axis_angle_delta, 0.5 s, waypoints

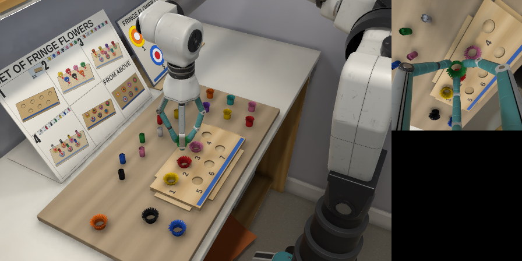R 410 62 81, 1 1 -100, -100 -4 -1, 22, tips 0 -17 199, 14 8 199, -15 9 199. Base. Camera 9 676 756, 38 -65 -66, -86 -51 0

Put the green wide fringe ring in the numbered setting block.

position: -1.5 -10.0 -1.7; rotation: -0.86 0.50 0.05 0.6; gripper: 0.7; thumb: 0.0 0.3 -0.1; index: -0.5 -0.4 -0.2; middle: 0.5 -0.3 -0.2
